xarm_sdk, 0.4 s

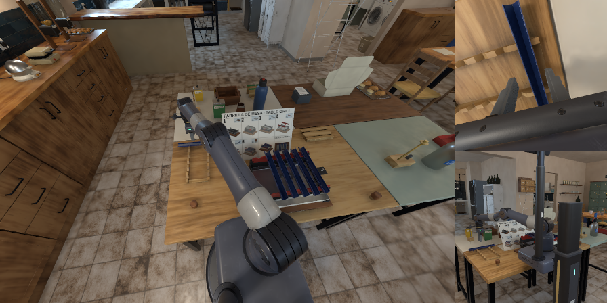R 699 265 105, -1 0 -100, 100 -2 -1, 45. Base. Head -8 52. Camera 16 144 793, 61 -9 -79, -14 -99 0
arm.set_servo_cartesian([698.5, 265.4, 105.5, -179.4, -0.3, 88.8])
arm.set_gripper_position(345)
base.move(0.0, 0.0, 0.0)
head.move(-7.9, 52.0)

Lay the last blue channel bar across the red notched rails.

arm.set_servo_cartesian([697.0, 250.4, 67.4, -179.8, -0.2, 88.8])
arm.set_gripper_position(314)
base.move(-0.1, -0.1, 0.0)
head.move(-7.9, 52.1)
